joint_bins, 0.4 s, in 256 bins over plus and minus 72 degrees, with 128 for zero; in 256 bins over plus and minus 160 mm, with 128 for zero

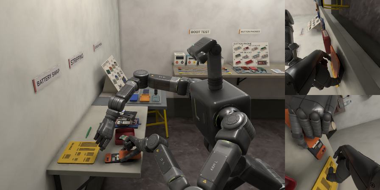R joints 105 33 -101 96 83 -37 -28, 592 -32 52, 49 -4 -87, 6 100 -1, 19, tips 17 23 106, 17 71 108, 6 44 74, -10 40 66, -22 39 60. L joints 65 39 -75 126 21 -49 -18, 488 1 22, 82 -7 -56, 7 100 -3, 41, tips 15 -9 124, 16 -84 126, 6 -45 63, -10 -43 56, -22 -42 51. Torso joints 180. Base. Camera 513 901 678, -13 -92 -37, -99 14 -1

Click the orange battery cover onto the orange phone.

128 128 128 128 128 128 128 50 128 128 128 128 128 128 128 128 128 128 128 128 128 128 128 133 126 127 116 136 136 122 68 128 128 128 128 128 128 128 128 128 128 128 128 128 128 128 128 128 128 128
